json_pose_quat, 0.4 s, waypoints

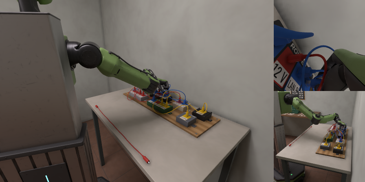R 323 -670 880, -58 -27 -77, 27 -95 14, 1, tips 12 37 123, 17 61 126, 7 46 63, -10 38 59. Base. Camera -531 -230 1258, 91 -21 -36, -24 -97 -2
{"arm": {"position": [0.323, -0.670, 0.880], "rotation": [0.110, 0.935, 0.106, -0.321], "gripper": 0.001, "thumb": [0.012, 0.037, 0.123], "index": [0.017, 0.061, 0.126], "middle": [0.007, 0.046, 0.063], "ring": [-0.010, 0.038, 0.059]}, "base": [0.000, 0.000, 0.000]}

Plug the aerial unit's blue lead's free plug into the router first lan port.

{"arm": {"position": [0.323, -0.668, 0.871], "rotation": [0.111, 0.934, 0.116, -0.320], "gripper": 0.000, "thumb": [0.020, 0.069, 0.108], "index": [0.021, 0.030, 0.111], "middle": [0.007, 0.045, 0.064]}}
